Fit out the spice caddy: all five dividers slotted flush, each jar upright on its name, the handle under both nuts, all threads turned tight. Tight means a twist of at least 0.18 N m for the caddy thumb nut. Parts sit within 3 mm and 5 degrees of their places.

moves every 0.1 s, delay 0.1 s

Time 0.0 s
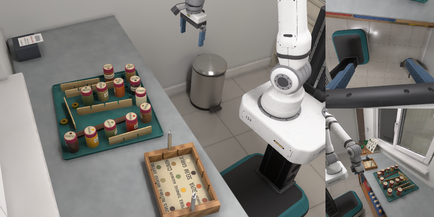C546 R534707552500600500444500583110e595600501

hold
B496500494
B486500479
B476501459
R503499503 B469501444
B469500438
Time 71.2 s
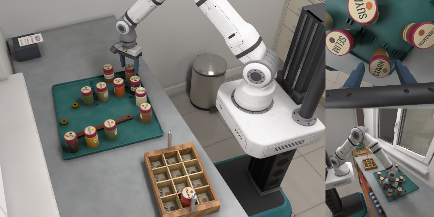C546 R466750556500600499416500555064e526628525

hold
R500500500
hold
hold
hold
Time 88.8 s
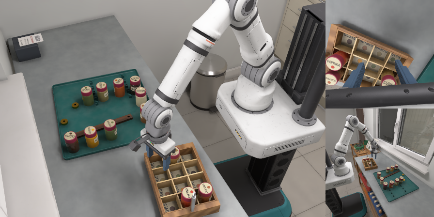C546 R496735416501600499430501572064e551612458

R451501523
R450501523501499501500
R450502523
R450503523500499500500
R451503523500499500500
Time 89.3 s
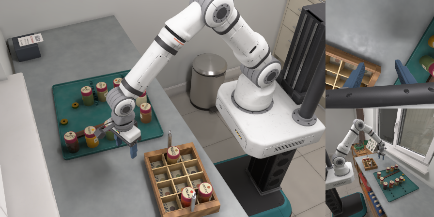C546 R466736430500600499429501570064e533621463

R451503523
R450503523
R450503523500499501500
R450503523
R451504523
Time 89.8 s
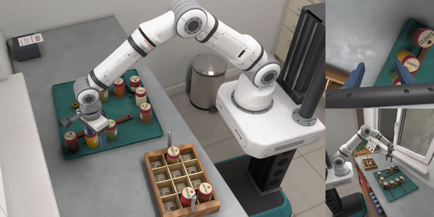C546 R442737442500600499428501569064e520631467

R451504523500499501500
R453504522
R462503517
R474503512
R487501506
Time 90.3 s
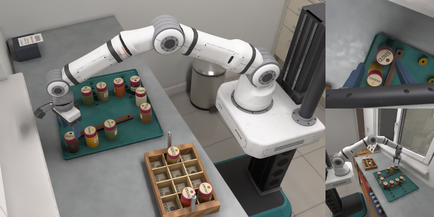C546 R418740453500600499427501568064e504652472

hold
hold
hold
R500508500
R500516499
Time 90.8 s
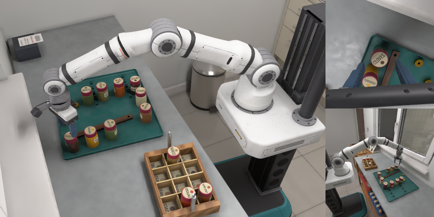C546 R417740454499600499427500568064e504653472

R501520499
R501519499
R501516500
R500512500
R500505500
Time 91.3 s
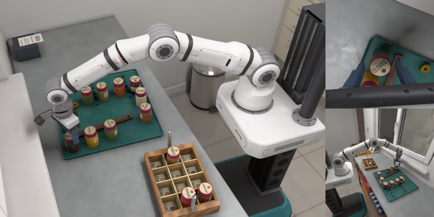C546 R417750454500600499427500568064e502657472

hold
R500499500500499500472
hold
hold
hold
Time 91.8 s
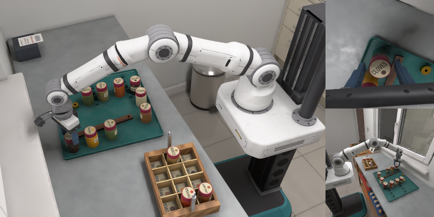C546 R417750454500600499426500568055e502658472

hold
hold
hold
hold
R501487500
R501472500500501500500
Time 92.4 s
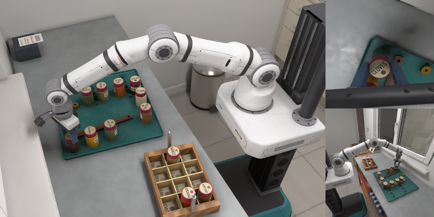C546 R417750454500600499426500568044e502658472

R503457498500502500500
R508452495500503500500
R520457486500507500500
R533466478500512499500
R541477472500515499500
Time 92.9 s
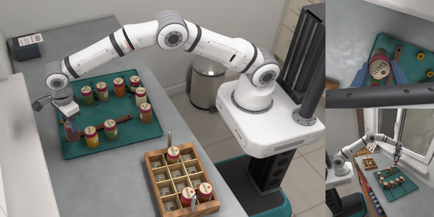C546 R425727448500600499435500576044e511641470

R544485470500516500500
R545491470500517500500
R546494469500517499500
R546496469500517499500
R546498469500517500500
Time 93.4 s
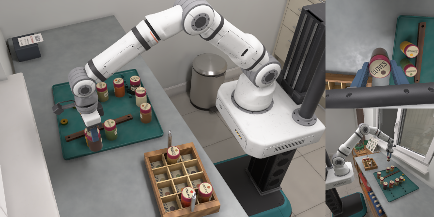C546 R449722431500600500462500592044e527625464

R546499469500516500500
R546500469500516500500
R545501469499517499500
R546502469499517499500
R546502469500517500500
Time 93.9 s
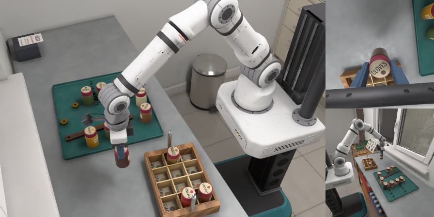C546 R474723414500600500492500600044e541617458

R546502469500517500500
R545503470500517499500
R545504470499517499500
R545505469499517500500
R543504471500516500500
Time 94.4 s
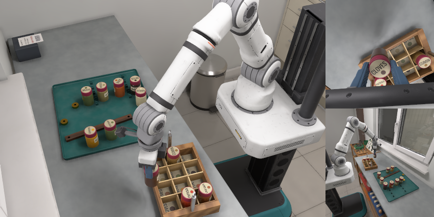C546 R498725397500600500524500597044e553614451

R534502476500513500500
R524502484499509499500
R512501492
R504500498500501500500
hold
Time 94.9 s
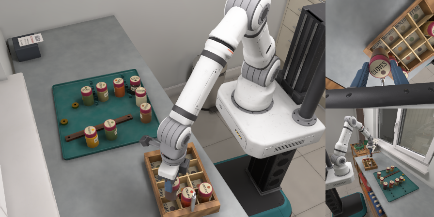C546 R510726389500600499537500593044e557613448

hold
R499509500
R499519499
R499527499
R500530500
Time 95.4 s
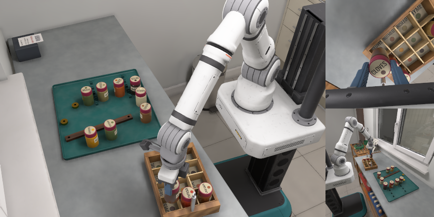C546 R509734389500600500538500593044e555616445

R501530501
R501529501
R500524500
R500518500
R500513500
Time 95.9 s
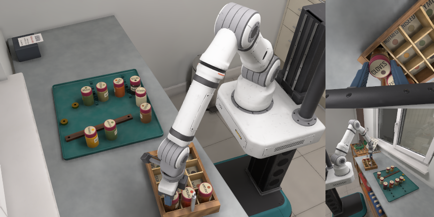C546 R509748389500600500538500593044e550622439

R500509500500500500511
hold
R500502500
hold
hold
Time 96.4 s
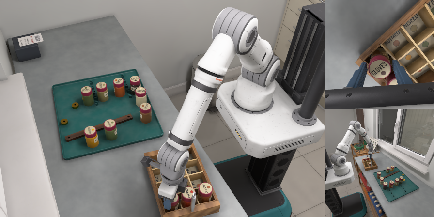C546 R509751389500600500538500593055e549624438

hold
hold
hold
R499487502
R498476507500499500500
R493471521500496500500
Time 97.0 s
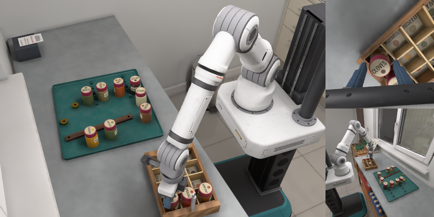C546 R509745390500600500537500593055e551621441

R487473534500493500500
R483478543500491499500
R482484547500490499500
R481489548500490500500
R481491549501490501500
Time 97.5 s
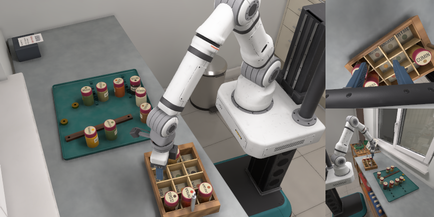C546 R500735413501600499522501598055e551612457

R481493549501490500500
R481494549501490500509
R481496549500490500500
R481497550500489500500
R481497550501489500500
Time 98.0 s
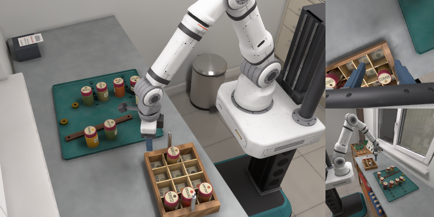C546 R490732440500600499502501600064e549608470

R481498549501490500500
R481499549501490500500
R481500549501490501500
R480500549501490501500
R480501549501490500500
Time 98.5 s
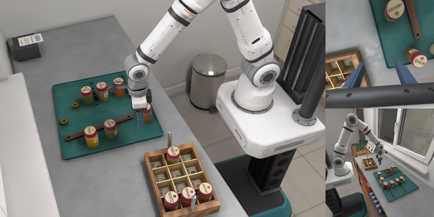C546 R480731467500600499483501598064e546608481

R481501550500490500500
R481502550500490500500
R481502549501490500500
R480503549501489500500
R480504549501489500500
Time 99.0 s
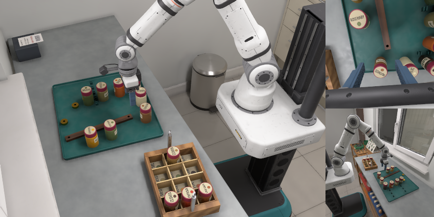C546 R469732494500600499464501593064e539612492

R481505549501490501500
R481505549500490501500
R481506549500490500500
R481508548501490500500
R483510545501491500500
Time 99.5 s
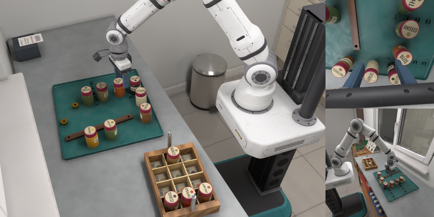C546 R459736520500600499446501584064e530619505

R487510535501493500500
R491510523501496500500
R496506510500498501500
R499502503500499501500
hold
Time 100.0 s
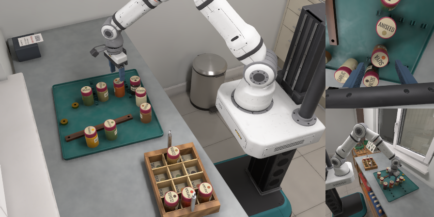C546 R455740531500600499440500580064e526624511

hold
hold
hold
R500509499
R499518499
R499523500
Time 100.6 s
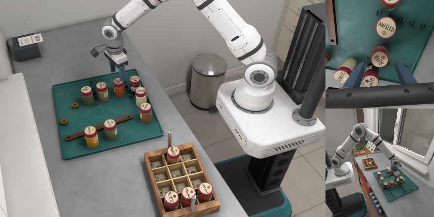C546 R455742531500600500440500580064e524626511

R500523500
R501518500
R500513500
R500506500
hold
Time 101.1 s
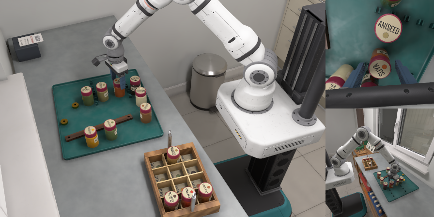C546 R455752531500600500440500580064e520630512

hold
R500500500500500500472
hold
hold
hold
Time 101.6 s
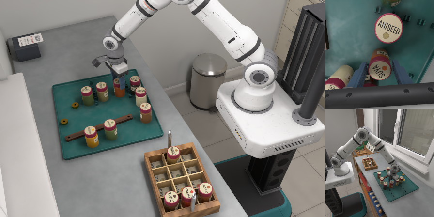C546 R455752531500600500440500580045e520630512

hold
hold
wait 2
R500486500
R501471499
R505458494500503500500
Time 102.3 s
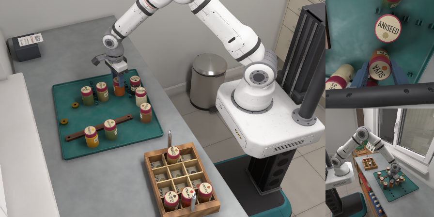C546 R455748531500600500440500580044e521629512

R510453488500507500500
R516457480500513500500
R523466474500517500500
R526477471500518499500
R526484470500519499500
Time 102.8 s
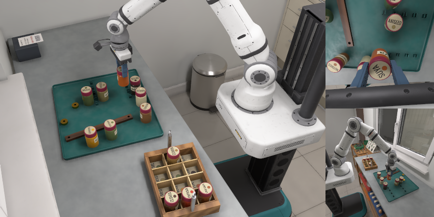C546 R464726520499600500461500592044e538613503

R526489470499519500500
R527491471499519500500
R528493471500519500500
R527495471500519499500
R527496471499519499500
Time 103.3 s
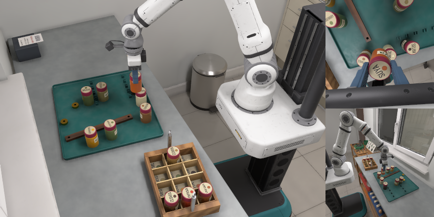C546 R477722505499600500493500600044e549606497

R527497471499519500500
R527497471500519500500
R527498470500519500500
R527499470499519500500
R527500471499519500500
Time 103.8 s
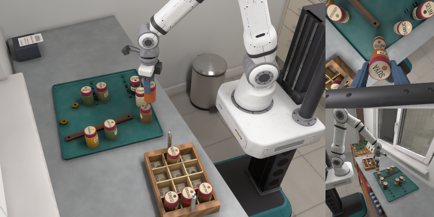C546 R493721487499600500532500595044e563601490

R526500471500519500500
R525501470500519499500
R525501469499519499500
R525501469499519500500
R524501468499519500500
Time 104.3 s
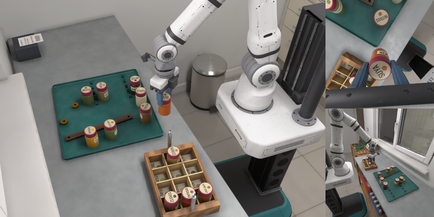C546 R507722471500600500564500577044e572599487

R523502468499519500500
R522503467500519500500
R522503467500519500500
R521502466499519500500
R519503465499519499500
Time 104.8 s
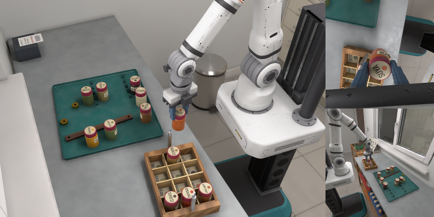C546 R519723453499600500587500550044e577598483

R518503464499519499500
R517504464499519500500
R516503464499519500500
R515503463499519500500
R512504461500519500500
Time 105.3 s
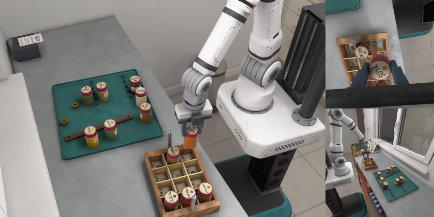C546 R528725435500600500598500520044e576599478

R511504461500519499500
R510504461499519499500
R508504463499518500500
R506504470499514500500
R503503478500510500500
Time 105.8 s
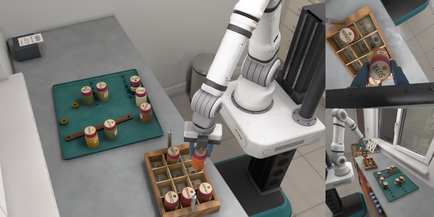C546 R534728414500600500599500484044e572602466

R501501489500506500500
hold
R500499500499500500500
hold
hold
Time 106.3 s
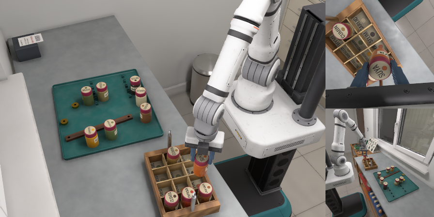C546 R534728411500600499598500479044e572603464

R500509500
R500519500
R499527499
R500530500
R501531501
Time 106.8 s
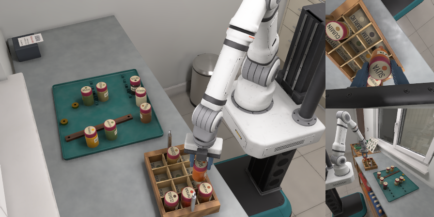C546 R534739411500600500598500479044e567606457

R500529500
R500524500
R500519500
R501513500
R501509500500500500511
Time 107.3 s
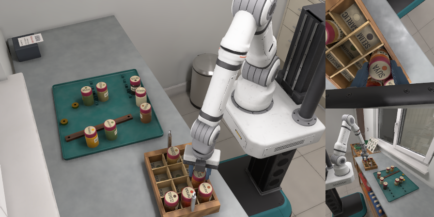C546 R534751411500600500598500478044e561612448

hold
hold
hold
hold
hold
R500487500
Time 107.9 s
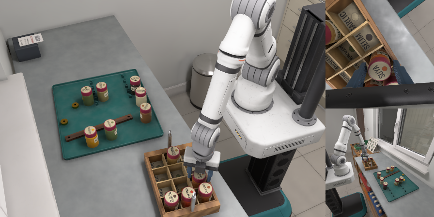C546 R534752411500600500598500478055e561612448

R497475502500499500500
R482473509500494500500
R466478516500488500500
R455486521500484500500
R452493524500483500509
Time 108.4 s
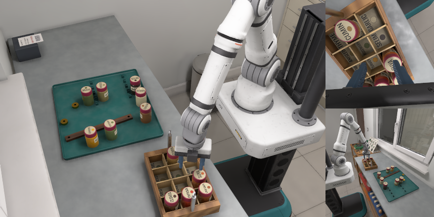C546 R521740417501600499600499494055e560608458

R451496524500483500500
R450498524501482501500
R450498524501482501500
R451499524500482500500
R451500524500483500500
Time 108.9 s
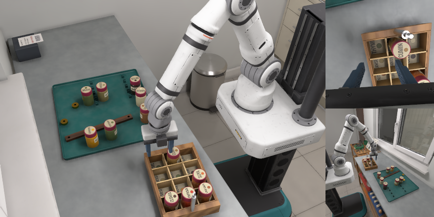C546 R495739430501600499596499527064e547611464

R450500524501483501500
R450499524501482501500
R451500524500482501500
R451501524500483501500
R451501524500483500500
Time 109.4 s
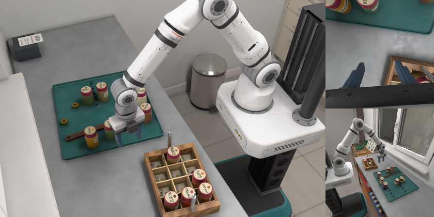C546 R468739444500600499582500557064e533619469

R451501524500482500500
R451501524500482501500
R451501524501483501500
R453501523501484501500
R463502518500487501500
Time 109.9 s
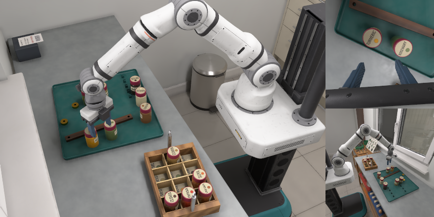C546 R441739457500600500560500580064e518631474

R474501513500491500500
R487500506500495500500
R496500502
hold
hold
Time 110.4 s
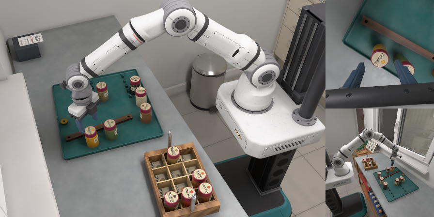C546 R435740460500600499552500585064e514636476

hold
hold
R500508500
R499517500
R499523500
R500523500
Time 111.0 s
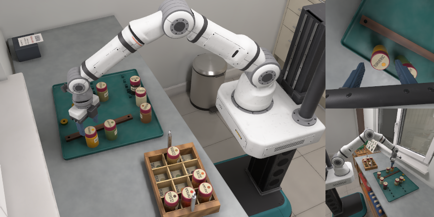C546 R434746460500600500553500585064e512639475

R501518501
R501513501
R500506500
hold
hold
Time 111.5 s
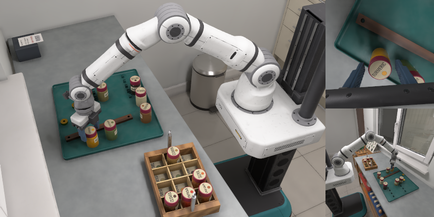C546 R434752460500600500553500585064e510641475

R500500500500500500472
hold
hold
hold
hold
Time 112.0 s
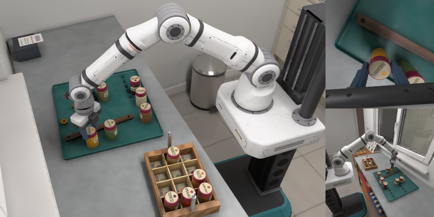C546 R434752460500600500553500585044e510641475

hold
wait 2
R500486500
R501471500
R503457498
R508452495
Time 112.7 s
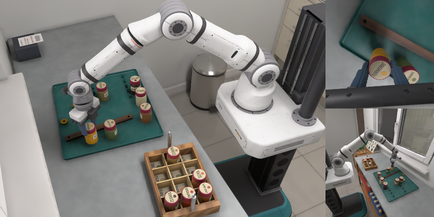C546 R435741460500600499553500585044e514636476

R520456488
R534466481
R542477475
R545485472
R547492471
